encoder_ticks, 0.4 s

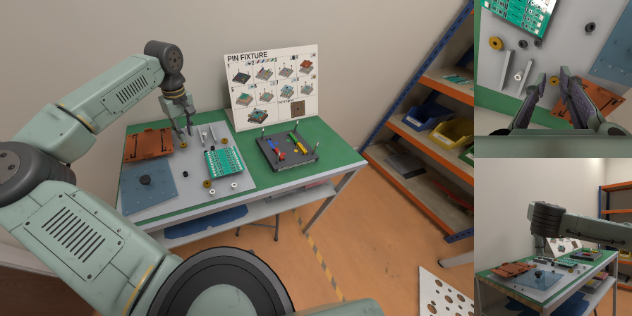R joints -57 103 80 95 76 98 107, 739 70 97, 0 0 -100, -55 84 0, 25. Torso joints 555. Base. Camera 233 -15 503, 66 -13 -74, -19 -98 0
1400,3220,2957,3130,2914,3168,3261,25,555,0,0,2048

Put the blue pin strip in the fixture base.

1286,3239,2978,3112,2900,3150,2916,25,555,0,0,2048
